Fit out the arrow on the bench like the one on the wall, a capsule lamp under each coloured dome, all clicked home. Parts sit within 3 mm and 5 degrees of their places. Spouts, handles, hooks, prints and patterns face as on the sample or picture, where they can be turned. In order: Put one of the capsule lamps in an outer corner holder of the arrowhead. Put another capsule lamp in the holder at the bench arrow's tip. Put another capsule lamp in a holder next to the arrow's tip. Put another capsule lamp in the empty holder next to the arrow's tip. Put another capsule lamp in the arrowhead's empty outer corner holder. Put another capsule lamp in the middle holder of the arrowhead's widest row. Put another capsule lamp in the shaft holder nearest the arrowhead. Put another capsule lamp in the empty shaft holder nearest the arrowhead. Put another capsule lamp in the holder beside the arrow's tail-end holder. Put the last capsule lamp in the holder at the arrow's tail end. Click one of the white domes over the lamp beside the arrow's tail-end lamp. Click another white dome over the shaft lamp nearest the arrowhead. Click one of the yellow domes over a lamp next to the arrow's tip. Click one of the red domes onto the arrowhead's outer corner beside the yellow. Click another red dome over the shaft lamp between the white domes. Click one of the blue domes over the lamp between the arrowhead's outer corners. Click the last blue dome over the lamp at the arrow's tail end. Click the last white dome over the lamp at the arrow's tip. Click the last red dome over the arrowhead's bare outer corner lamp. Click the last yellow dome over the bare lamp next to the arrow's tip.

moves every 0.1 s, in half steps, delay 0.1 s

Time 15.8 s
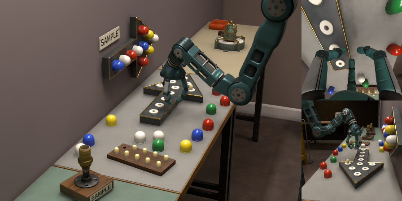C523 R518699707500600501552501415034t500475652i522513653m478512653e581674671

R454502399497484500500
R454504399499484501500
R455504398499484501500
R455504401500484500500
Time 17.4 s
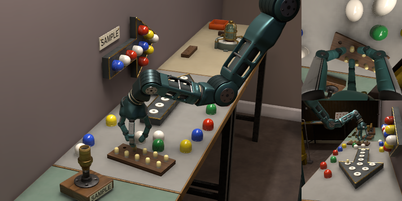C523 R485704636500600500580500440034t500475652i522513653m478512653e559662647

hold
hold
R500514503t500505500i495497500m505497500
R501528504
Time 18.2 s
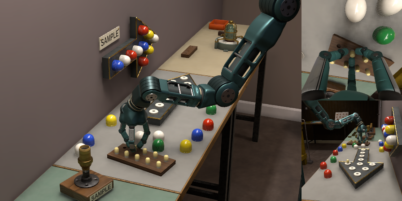C523 R485710636500600500581500441020t500482652i516509653m484509653e560663648

Rt500505500i494497499m505497499
Rt500505500i498499499m501499499
Rt500503500
R500498500t500511494i483490490m517490490
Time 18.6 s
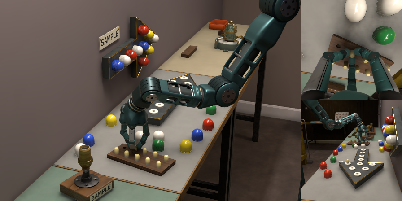C523 R485710636500600500581500441013t500487653i513508653m487508653e560663648

R500488500t500522485i469482476m531482476
R500476503t500530477i461477463m539477464
R503466513500502500500t500529479i462478465
R508462527500506500500
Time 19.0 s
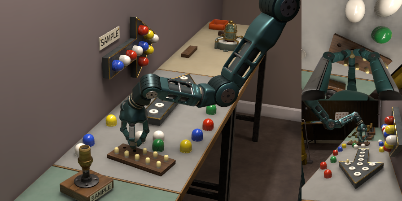C523 R485707636500600500581500441008t500489651i511506652m488507652e560663648

R517462552500510500500
R524466575500510500500
R528474592500512500500
R531478601500512500500
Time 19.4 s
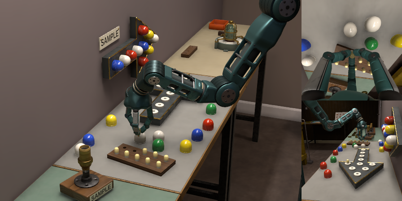C523 R490698652499600500576500435008t500489651i511506652m489507652e563666654

R533482604501512499500
R532486603501512499500
R532490603501514499500
R532492603501514499500
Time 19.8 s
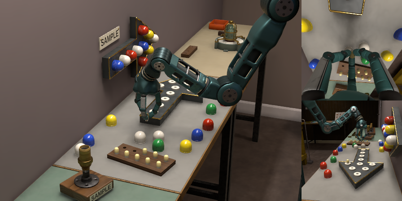C523 R497695674500600500569500428008t500489651i511506652m489507652e567669663

R532494605500512500500
R531494604500512500500t500527481i462479465m538479465
R532494603500514500500
R532496603501514499500i462479465m538479465
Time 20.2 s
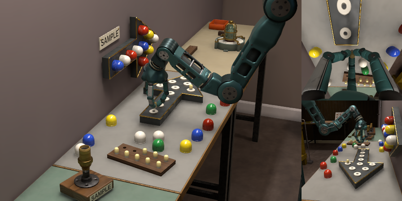C523 R503694694500600500563500422008t500489651i511506652m489507652e570670669

R532498603501512499500i462479465m538479465
R531498604501512499500i462480465m539479465
R532500605501512501500i462480465m539479465
R532500603501512501500i461480465m539479465
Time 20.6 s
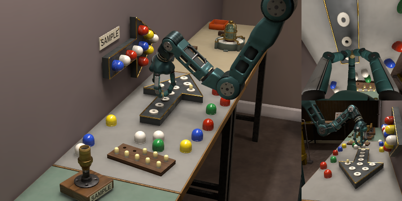C523 R511693719500600500554500416008t500489651i511506652m489507652e572669680

R532500603501514499500i461480465m539479465
R532500603501514499500i461480465m539479465
R532502603500512500500i461480465m539479465
R532502603501512501500i461480465m539479465
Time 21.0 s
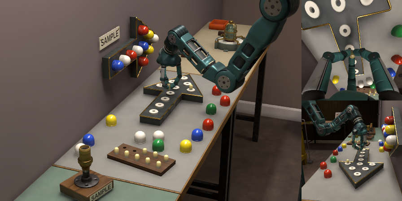C523 R519694742500600499545499411008t500489651i511506652m489507652e572667690

R532502605503512500500i461480465m539480465
R532504603501512499500i461480465m539480465
R532504603500514500500i461480465m539480465
R532506603501514501500i461480465m539480465
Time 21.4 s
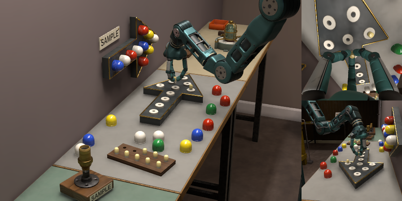C523 R526694764500600499537499407008t500489651i511506652m489507652e572661702

R532506603503512500500i461480465m539480465
R531508601503512500500i461480465m539480465
R528508592501512501500i461480465m539480465
R524510578500510500500i461481465m539480465
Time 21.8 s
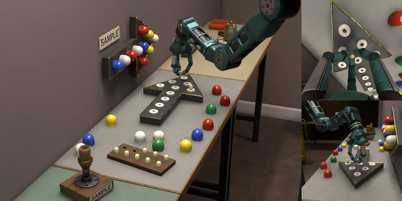C523 R532696783500600500529500404008t500489651i511506652m489507652e572655712

R518510559501508499500i461481465m539480465
R512510538i461481465m539480465
R505508517503502500500i461481465m539480465
R501506504i461481465m539480465
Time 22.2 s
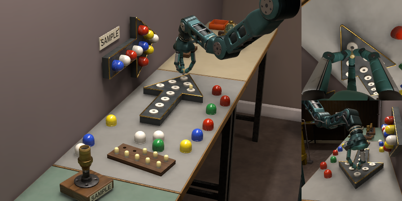C523 R536699795501600500524499403008t500489651i511506652m489507652e572647721

Ri461481465m539480465
Ri461481465m539480465
Ri461481464m539480465
R500500500i461481464m539480465
Ri461481464m539480465
R501506499i461481464m539480464
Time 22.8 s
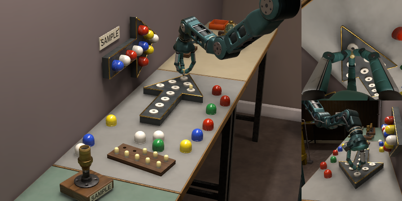C523 R536699795500600500524500403008t500489651i511506652m489507652e572647721

R504514496i460481464m539480464
R504520496i460481464m539480464
R501520499i460481464m539480464
R500520500i460481464m539480464
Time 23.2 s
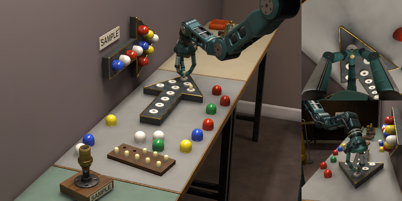C523 R536702795500600500524500403008t500489651i511506652m489507652e573648720

R500520500i460481464m540480464
R502524496i460481464m539481465
R502534493i460481465m539481466
R503544492i461482465m539481466
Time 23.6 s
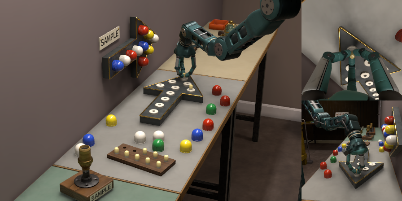C523 R536704795500600502524502403008t500489651i511506652m489507652e573648720

R503550492
R503550492
hold
hold
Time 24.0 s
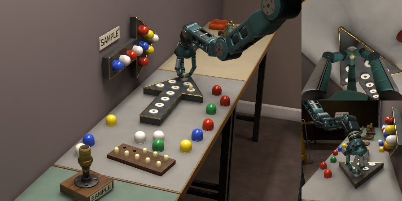C523 R536704795499600503524503403008t500489650i511506651m489507651e573648720

R500530494t500515491i479488486m521488486
R500512497t500499500i499500500m501500500
R499506499i501500500m499500500
R499498499t500499500
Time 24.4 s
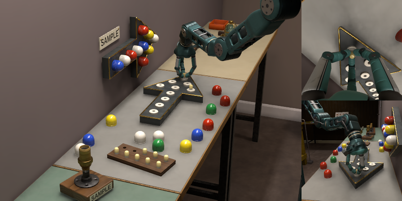C523 R536704795500600501524501403011t500488651i512507652m488507652e573648720

R500486497t500498500i501500500m499500500
R499476496t500498500i501501500m499501500
R497468487500496500500t500491500i508505500m492505500
R492472470500494500500t500490501i509505500
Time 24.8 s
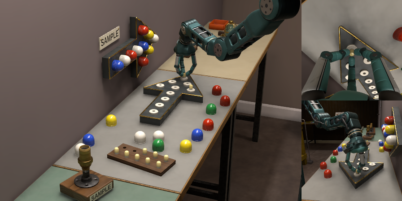C523 R536700794500600500525500403017t500484651i515508652m485509652e573649719

R485484441500492500500i507504500
R478496415500490500500
R475502399500488500500
R474502395499486501500
